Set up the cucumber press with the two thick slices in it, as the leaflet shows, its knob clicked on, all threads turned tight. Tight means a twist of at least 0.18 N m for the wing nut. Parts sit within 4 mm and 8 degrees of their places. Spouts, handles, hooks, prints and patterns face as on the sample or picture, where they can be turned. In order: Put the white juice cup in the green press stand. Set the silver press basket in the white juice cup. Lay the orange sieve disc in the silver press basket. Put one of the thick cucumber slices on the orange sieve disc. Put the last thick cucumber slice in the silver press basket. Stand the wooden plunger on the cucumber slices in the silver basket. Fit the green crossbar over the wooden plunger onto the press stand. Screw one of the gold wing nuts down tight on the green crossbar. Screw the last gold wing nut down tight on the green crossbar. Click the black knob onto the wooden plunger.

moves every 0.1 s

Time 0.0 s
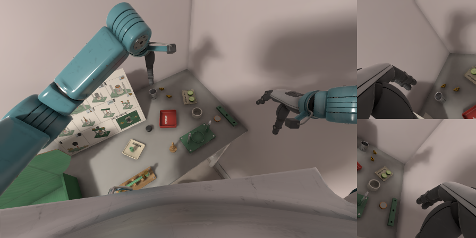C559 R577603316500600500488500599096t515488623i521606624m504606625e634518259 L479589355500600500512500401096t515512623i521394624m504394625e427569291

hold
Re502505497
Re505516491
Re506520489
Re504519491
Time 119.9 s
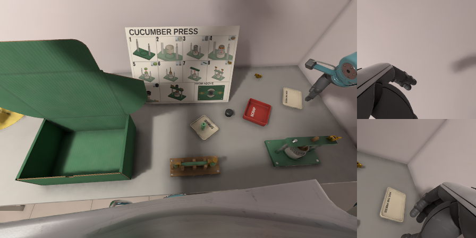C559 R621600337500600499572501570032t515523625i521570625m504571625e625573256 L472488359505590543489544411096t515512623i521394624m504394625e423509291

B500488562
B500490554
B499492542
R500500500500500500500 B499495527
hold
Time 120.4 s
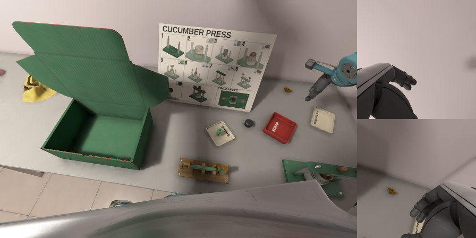C559 R621600337500600499572501570032t515523625i521570625m504571625e626573253 L472488359506590543489544411096t515512623i521394624m504394625e424509293

hold
hold
hold
hold
R503504507
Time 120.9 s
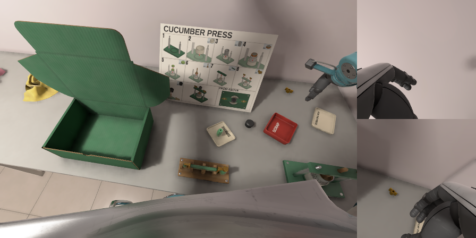C559 R621600337500600499572501570032t515523625i521570625m504571625e626573253 L472488359505590543489543411096t515512623i521394624m504394625e424509293

R506508515500499500500
R510514525500497500500
R513518532500496500500
R515520537501495500500
R516521540501494499500
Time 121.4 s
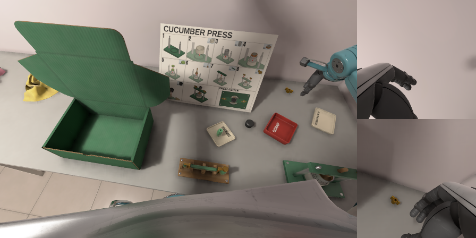C559 R626608350499600499568501573032t515523625i521570625m504571625e622574262 L472488359505590543489543411096t515512623i521394624m504394625e424509293

R516523540501494499500
R515523540501495500500
R514523536501495500500
R513522531501496499500
R509519521
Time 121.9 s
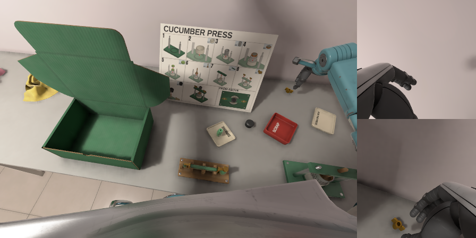C559 R634620370500600499561501579032t515523625i521570625m504571625e613574278 L472488359505590543489543411096t515512623i521394624m504394625e424509293

R504515512501499499500
R502509505
R501503502501500500500
hold
hold
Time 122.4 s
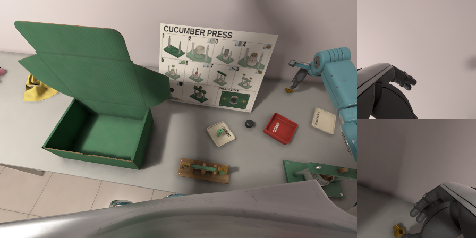C559 R635624373500600500560500580032t515523625i521570625m504571625e610574281 L472488359505590543489543411096t515512623i521394624m504394625e424509293

hold
R499507499500501500500
R499515499500503500500
R500520500
R500520500
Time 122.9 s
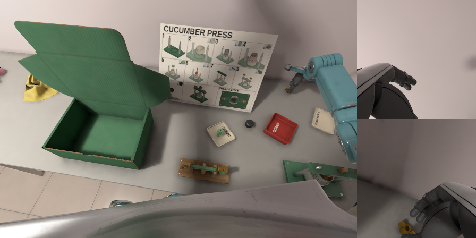C559 R635629373500600500562500578032t515523625i521570625m504571625e608575282 L472488359505590543489543411096t515512623i521394624m504394625e424509293

R500516500
R500510500
R500504500
hold
hold
Rt500506500i500495500m500495500
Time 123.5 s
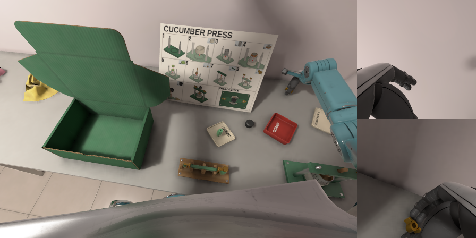C559 R635634373500600500562500578032t515523625i521570625m504571625e606576282 L472488359505590543489543411096t515512623i521394624m504394625e424509293

hold
Rt500505500i500495500m500495500
Rt500505500i500495500m500495500
Rt500505500i500495500m500495500
Rt500505500i500495500m500495500
